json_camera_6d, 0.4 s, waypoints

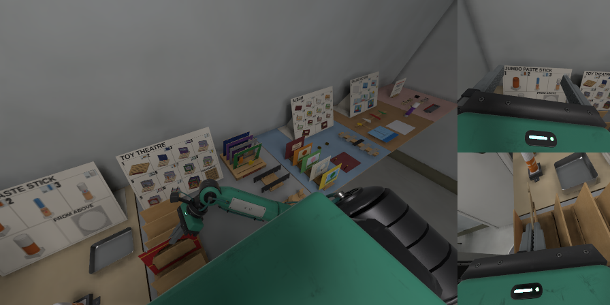R -191 296 524, -61 79 6, -48 -43 77, 2. L -655 158 189, -39 -43 82, 92 -24 31, 110. Base. Head -30 46. Camera 729, 0 -70 -72
{"right": {"position": [-0.191, 0.296, 0.524], "rotation": [-0.633, -0.444, -0.635, -0.475, -0.425, 0.770], "gripper": 0.002}, "left": {"position": [-0.655, 0.158, 0.189], "rotation": [-0.067, -0.871, -0.486, 0.920, -0.242, 0.307], "gripper": 0.110}, "base": [0.000, 0.000, 0.000], "head": [-0.527, 0.799]}

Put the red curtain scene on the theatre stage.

{"right": {"position": [-0.175, 0.267, 0.508], "rotation": [-0.631, -0.444, -0.636, -0.474, -0.428, 0.769], "gripper": 0.000}, "left": {"position": [-0.655, 0.159, 0.189], "rotation": [-0.065, -0.871, -0.487, 0.920, -0.241, 0.308], "gripper": 0.110}, "base": [0.000, 0.000, 0.000], "head": [-0.527, 0.800]}
